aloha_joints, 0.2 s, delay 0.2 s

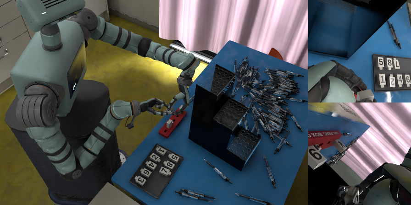R joints 15 12 -49 120 -33 -53 -23, 452 -3 133, 96 -28 -3, 28 96 -1, 10, tips 13 23 104, 13 54 105, 5 37 53. L joints 57 26 -32 84 116 -106 104, 474 -6 141, -67 -63 -41, -63 19 75, 19, tips 13 -24 104, 17 -55 105, 4 -56 105. Torso joints 242. Base. Camera 506 -769 1081, -9 64 -76, 99 13 -1
[0.989, 0.455, -0.565, 1.462, 2.016, -1.851, 1.815, 0.23, 0.013, -0.024, 0.104, 0.017, -0.055, 0.105, 0.004, -0.056, 0.105, 0.254, 0.208, -0.858, 2.087, -0.568, -0.924, -0.395, 0.12, 0.013, 0.023, 0.104, 0.013, 0.054, 0.105, 0.005, 0.037, 0.053, 0.242, 0.000, 0.000, 0.000]

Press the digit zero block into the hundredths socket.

[0.989, 0.451, -0.568, 1.460, 2.018, -1.853, 1.810, 0.10, 0.013, -0.027, 0.104, 0.018, -0.047, 0.105, 0.004, -0.048, 0.105, 0.254, 0.208, -0.857, 2.087, -0.568, -0.923, -0.394, 0.00, 0.015, 0.040, 0.099, 0.015, 0.040, 0.100, 0.005, 0.037, 0.053, 0.242, 0.000, 0.000, 0.000]
